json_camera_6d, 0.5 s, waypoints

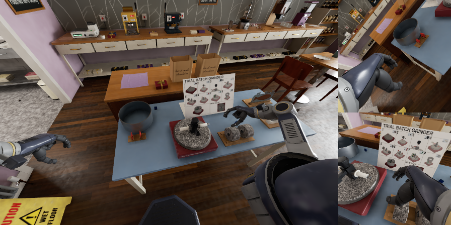R 360 46 671, -51 66 55, -20 -72 67, 60, tips 15 10 124, 24 84 125, 6 84 125, -10 40 66, -21 40 59. L -450 166 465, 0 68 73, -14 72 -68, 49, tips 15 -15 125, 24 -79 125, 6 -79 125, -10 -40 66, -21 -39 60. Base. Camera 691, 0 -68 -73
{"right": {"position": [0.360, 0.046, 0.671], "rotation": [-0.837, -0.229, -0.496, -0.201, -0.715, 0.669], "gripper": 0.060, "thumb": [0.015, 0.010, 0.124], "index": [0.024, 0.084, 0.125], "middle": [0.006, 0.084, 0.125], "ring": [-0.010, 0.040, 0.066], "little": [-0.021, 0.040, 0.059]}, "left": {"position": [-0.450, 0.166, 0.465], "rotation": [0.991, 0.098, -0.095, -0.137, 0.722, -0.678], "gripper": 0.049, "thumb": [0.015, -0.015, 0.125], "index": [0.024, -0.079, 0.125], "middle": [0.006, -0.079, 0.125], "ring": [-0.010, -0.040, 0.066], "little": [-0.021, -0.039, 0.060]}, "base": [0.000, 0.000, 0.000]}

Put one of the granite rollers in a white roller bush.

{"right": {"position": [0.441, 0.045, 0.672], "rotation": [-0.971, 0.069, -0.228, -0.207, -0.716, 0.667], "gripper": 0.077, "thumb": [0.015, -0.001, 0.124], "index": [0.024, 0.095, 0.125], "middle": [0.006, 0.094, 0.125], "ring": [-0.010, 0.040, 0.066], "little": [-0.021, 0.040, 0.060]}, "left": {"position": [-0.450, 0.166, 0.465], "rotation": [0.991, 0.097, -0.096, -0.137, 0.723, -0.677], "gripper": 0.050, "thumb": [0.015, -0.014, 0.125], "index": [0.024, -0.079, 0.125], "middle": [0.006, -0.079, 0.126], "ring": [-0.010, -0.040, 0.065], "little": [-0.021, -0.039, 0.060]}, "base": [0.000, 0.000, 0.000]}
